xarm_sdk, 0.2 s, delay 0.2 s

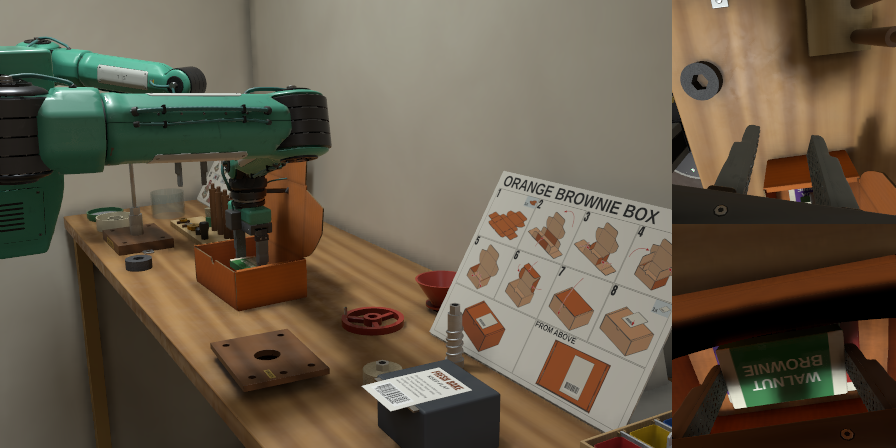R 529 110 53, -1 2 -100, 3 -100 -2, 94. L 493 349 188, 0 1 -100, 96 -29 0, 40. Base. Camera -32 -1345 521, 45 86 -24, 88 -47 -3
right.set_servo_cartesian([528.8, 110.4, 53.2, -179.0, 0.3, 2.0])
right.set_gripper_position(725)
left.set_servo_cartesian([492.8, 349.2, 188.3, -180.0, -0.3, 73.0])
left.set_gripper_position(310)
base.move(0.0, 0.0, 0.0)

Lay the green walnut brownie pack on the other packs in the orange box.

right.set_servo_cartesian([528.5, 110.3, 33.2, -179.0, 0.3, 2.0])
right.set_gripper_position(841)
left.set_servo_cartesian([492.5, 349.5, 188.4, -180.0, -0.3, 72.9])
base.move(0.1, 0.0, 0.0)
